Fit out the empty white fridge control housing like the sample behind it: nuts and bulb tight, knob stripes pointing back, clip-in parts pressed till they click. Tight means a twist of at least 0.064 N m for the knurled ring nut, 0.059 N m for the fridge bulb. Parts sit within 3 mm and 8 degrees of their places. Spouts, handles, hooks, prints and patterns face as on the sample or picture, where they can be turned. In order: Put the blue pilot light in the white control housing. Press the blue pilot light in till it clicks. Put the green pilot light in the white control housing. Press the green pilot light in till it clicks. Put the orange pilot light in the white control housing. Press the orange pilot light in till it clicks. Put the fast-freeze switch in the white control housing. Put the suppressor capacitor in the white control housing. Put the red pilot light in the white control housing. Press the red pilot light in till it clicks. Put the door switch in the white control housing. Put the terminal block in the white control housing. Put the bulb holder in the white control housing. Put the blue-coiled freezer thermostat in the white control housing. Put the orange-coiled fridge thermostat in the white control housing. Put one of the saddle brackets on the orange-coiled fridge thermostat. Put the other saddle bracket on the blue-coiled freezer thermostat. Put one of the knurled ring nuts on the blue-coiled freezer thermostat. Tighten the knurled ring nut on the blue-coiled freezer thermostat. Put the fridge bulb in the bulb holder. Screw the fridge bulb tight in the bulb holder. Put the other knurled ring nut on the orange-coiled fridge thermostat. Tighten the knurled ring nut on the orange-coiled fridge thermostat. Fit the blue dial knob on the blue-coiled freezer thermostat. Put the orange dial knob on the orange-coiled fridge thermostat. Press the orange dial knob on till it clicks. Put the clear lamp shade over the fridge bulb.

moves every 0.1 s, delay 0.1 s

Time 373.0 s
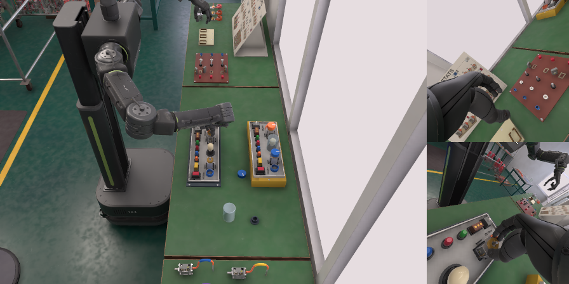C547 R500756504499600500465500594022t512522605i520557605m505556605r492534556l482533550e444696456 L486724666500600500403500525036t513485605i520436606m506436605r491466555l482467550e399699705

R499499501499546500500i500495500m500499500
R499498501500557499500t501506499i499500500m500499500
R498498501501559499500t501508499m500499499r500500498l501500499
R499498501501555499500l501500498
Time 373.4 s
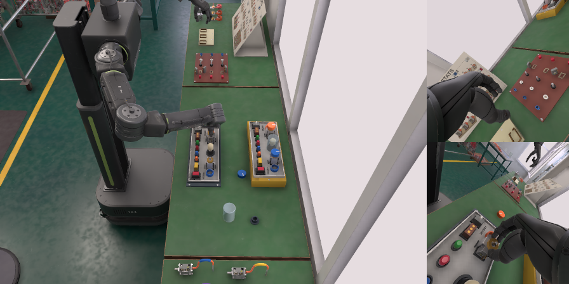C547 R500756504499600499510502600020t512521604i520554606m505554606r492534556l482533550e435694452 L486724666500600500403500525036t513485605i520436606m506436605r491466555l482467550e399699705

R500498501501551499500i500499500r500500497
R500499501501547499500i500498499m500497499
R500499501501545499500t501505499r500501498l500501499
R499499500501544499500
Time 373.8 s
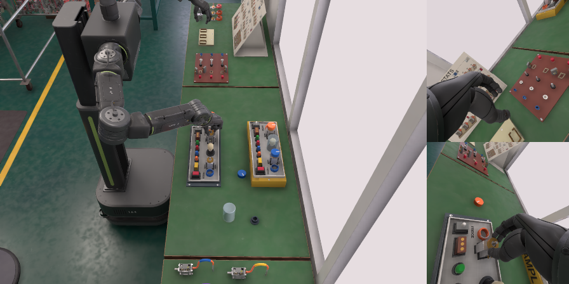C547 R500756504499600499568501573019t512523605i520555606m505555606r492533553l482533548e425694448 L486724666500600500403500525036t513485605i520436606m506436605r491466555l482467550e399699705

R500498500501544499500
R500498500500546499500
R500499500500549499500e519500504
R500500500500555499500
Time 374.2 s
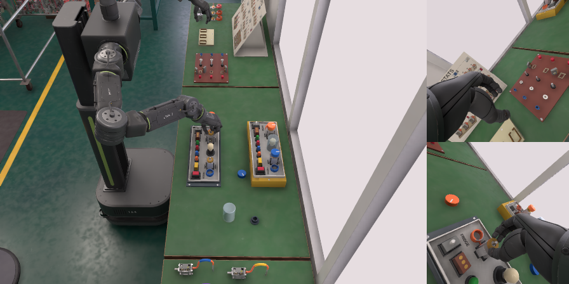C547 R500756504499600500596501528019t512523605i520555605m505555606r492534552l482534547e423694448 L486724666500600500403500525036t513485605i520436606m506436605r491466555l482467550e399699705

R499501500500557499500
R499500500500542499500
R499500499499522499500
R499500499499507500500
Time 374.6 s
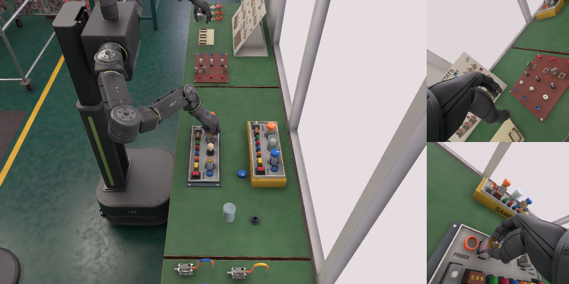C547 R500756504500600501594500465019t512523605i520555605m505555606r492534552l482534547e434695451 L486724666500600500403500525036t513485605i520436606m506436605r491466555l482467550e399699705

R498500499
hold
hold
Rt501504499i500499500m500498499
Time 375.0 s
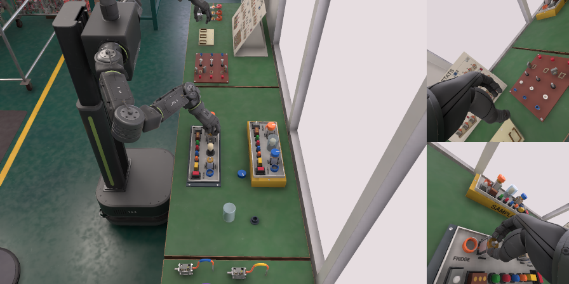C547 R499756504500600500591500460019t512523605i520555605m505555606r492534552l482534547e435695452 L486724666500600500403500525036t513485605i520436606m506436605r491466555l482467550e399699705

R499500500500499500500t500501500m500499500
Rt500499500i500501500m500501500
R499499500500495500500t500499500m500502500
R500498500500476501500t500498500i500502500m500502500
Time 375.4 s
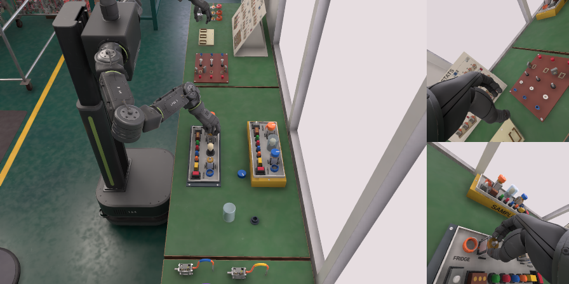C547 R500756504500600500592500461021t512522605i520556605m505556606r492534552l482534547e435695452 L486724666500600500403500525036t513485605i520436606m506436605r491466555l482467550e399699705

R500498499500455501500t500497500i500503500m500503500
R501497499500441500500t500495500i500505500m500505500r500500501
R501497498501437499500i500503500m500504500r500500502l500500501
R502497499501438499500t501498500
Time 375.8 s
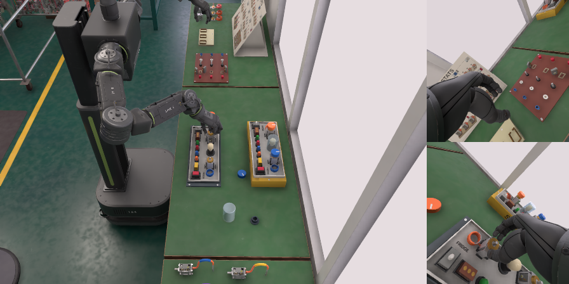C547 R500756504498600499599502513028t512519605i520560605m505560606r492534552l482534547e427694449 L486724666500600500403500525036t513485605i520436606m506436605r491466555l482467550e399699705

R502497500501440499500l500499502
R501497502501439499500r500500501l500500501
R499498502502438499500r500500501l500500501e523498505
R498499502502435499500l500500501
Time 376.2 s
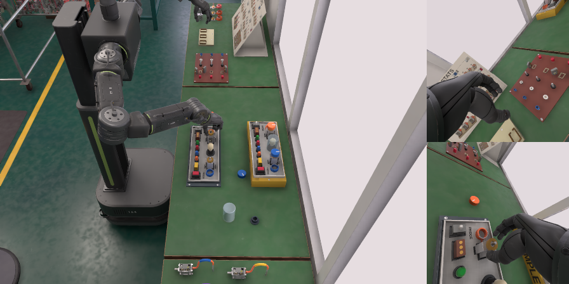C547 R500755504498600498563503578031t512517605i520560605m505561606r492534554l482533549e425694448 L487724666500600500403500525036t513485605i520436606m506436605r491466555l482467550e399699705

R498499501502434499500r500499501
R498501500501432500500
R498502499501436500500e548503522
R498502499501455501500
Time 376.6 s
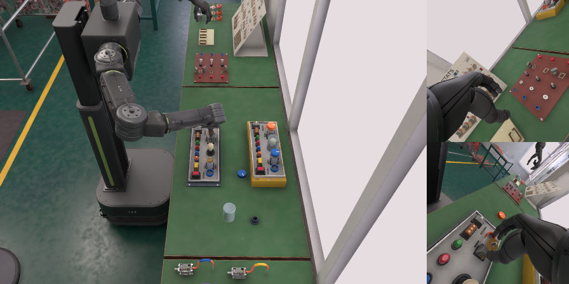C547 R500756504500600499487501599031t513517605i520560605m505561606r492534555l482533550e437694453 L486724666500600500403500525036t513485605i520436606m506436605r491466555l482467550e399698705

hold
R498499499499493500500
hold
hold
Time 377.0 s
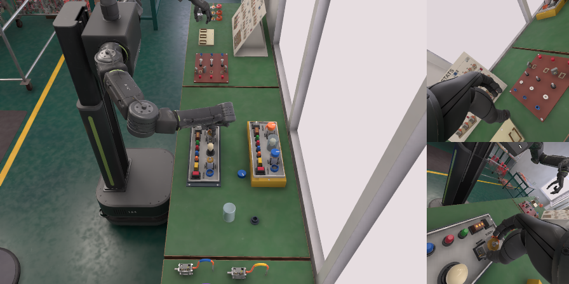C547 R499756504500600500459500591031t513517605i520560605m505561606r492533555l482533550e446695457 L486724666500600500403500525036t513485605i520436606m506436605r491466555l482467550e399699705

Rt500504499i500498500m500496499
R500500500500501500500t500506499i500496500m500494499
R499500500500503500500t500506500i500496500
R499500500500508500500i500496500m500495500
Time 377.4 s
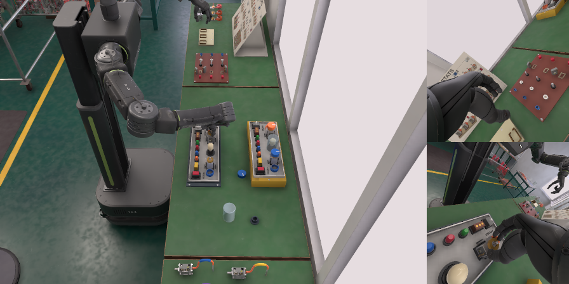C547 R500756504500600500460500592024t513521604i520558605m505557605r492533555l482533550e446695457 L487724666500600500403500525036t513485605i520436606m506436605r491466555l482467550e399699705

R498499500500527500500t500498500i500496500m500496500
R499499500500547500500i500496500m500501500
R499498501500559500500t500502500i500501500m500499500
R499498501501561500500t501506499i500500499m500498499r500501499l500500499
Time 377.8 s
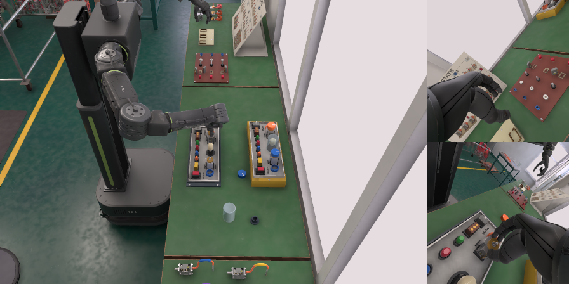C547 R500756504499600499496501600022t512520604i520554605m505555605r492533555l482533550e440695454 L487724666500600500403500525036t513485605i520436606m506436605r491466555l482467550e399699705

R499498501501557499500r500500498l500500498
R500498501501552499500i500499500
R500498501501549499500r500500498l500500498
R500498500501547499500
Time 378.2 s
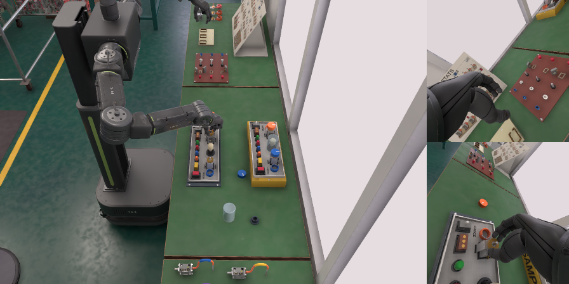C547 R500756504499600499561502579020t513523604i520555605m506555605r492533554l482533548e427694449 L486724666500600500403500525036t513485605i520436606m506436605r491466555l482467550e399699705

R500499500501545499500
R500499500501544499500r499501499
R500499499500546499500e507500501
R500499499500549499500
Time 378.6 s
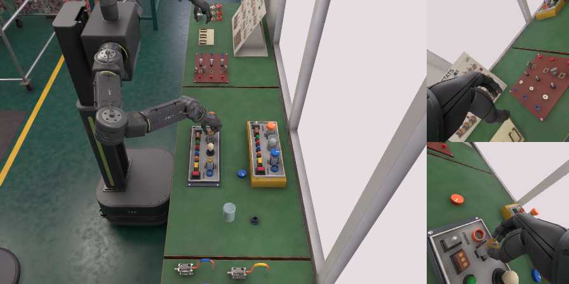C547 R500756504499600500593501536019t513523604i520555605m506555605r492534552l482533547e423694448 L486724666500600500403500525036t513485605i520436606m506436605r491466555l482467550e399699705

R499500499500556499500
R498501500500558499500e540503513
R499500500500543499500
R499500500499523499500
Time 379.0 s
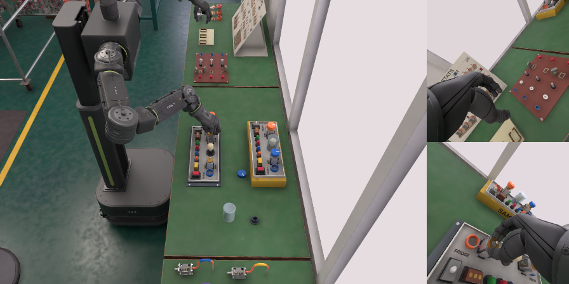C547 R499756504500600501596501471019t513523604i520555605m506555605r491535552l482533547e431695450 L486724666500600500403500525036t513485605i520436606m506436605r491466555l482467550e399698705

hold
hold
hold
hold
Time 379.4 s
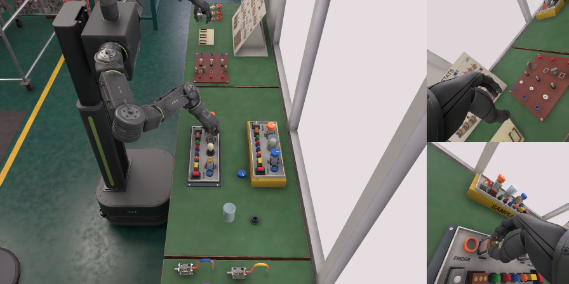C547 R499756504501600500591500459019t513523604i520555605m506555605r491535552l482533547e436695452 L486724666500600500403500525036t513485605i520436606m506436605r491466555l482467550e399698705

R499500499500499500500t500502500m500498500
Rt500501500m500499500
R499499499500499500500t500499500i500501500m500501500
R499499500500495500500t500499500i500502500m500502500
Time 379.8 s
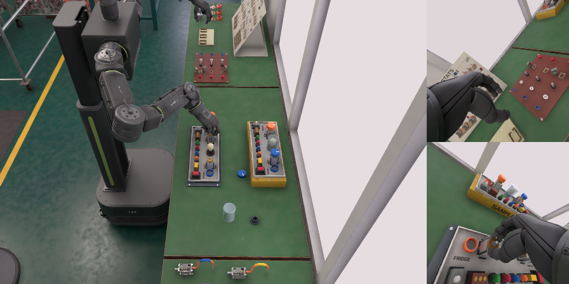C547 R499756504500600500592500460020t513522604i520555605m506555605r491535552l482533547e435695452 L486724666500600500403500525036t513485605i520436606m506436605r491466555l482467550e399698705

R500498500500476501500t500498500i500503500m500502500
R500498499500455501500t500497500i500503500m500503500
R501497498500441500500t500497500i500503500m500503500
R501497498501437499500i500503500m500503500r500500501l500500501
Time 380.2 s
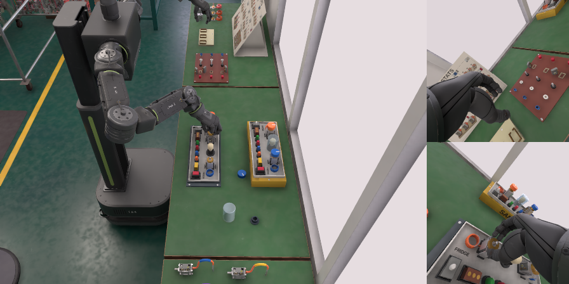C547 R500756504498600500600502493025t513520604i520558605m506558605r491535552l482533547e430694450 L487724666500600500403500525036t513485605i520436606m506436605r491466555l482467550e399698705

R502497499501438499500t500498500r500500502
R502497500501440499500
R501497502501439499500r500500502l501500501
R499498502502438499500l501500501
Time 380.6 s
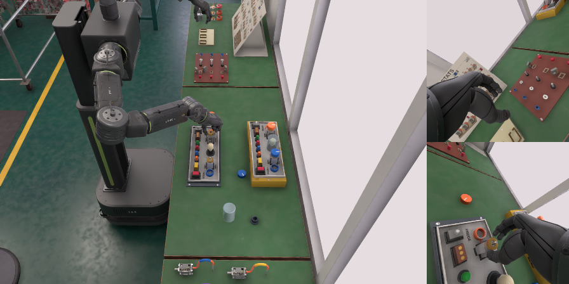C547 R500755504498600498577503564030t512518604i520561605m506560605r491535554l481533548e424693448 L486724666500600500403500525036t513485605i520436606m506436605r491466555l482467550e399698705

R498499502502435499500e533500509
R498500501502433499500l500500501
R499501500501432500500r500499501
R499502499501436500500e548501522
